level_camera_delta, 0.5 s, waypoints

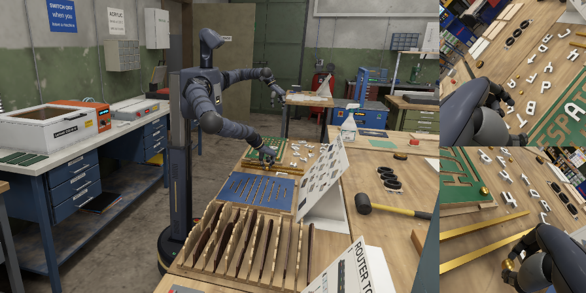R 259 614 1487, 4 100 1, 96 -4 29, 7, tips 15 32 124, 16 63 125, 6 44 66, -9 40 58, -21 40 53. L 372 380 1915, 0 100 0, -83 0 56, 31, tips 15 -15 125, 15 -79 126, 6 -44 74, -10 -40 66, -22 -39 60. Base. Camera 653, 1 32 95, 100 -2 0

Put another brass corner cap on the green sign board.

R468463584500500500493t501512496i502489496m500501496r499502498l500501499 L500500500t500500500m500500500r500500500l500500500 B500500500
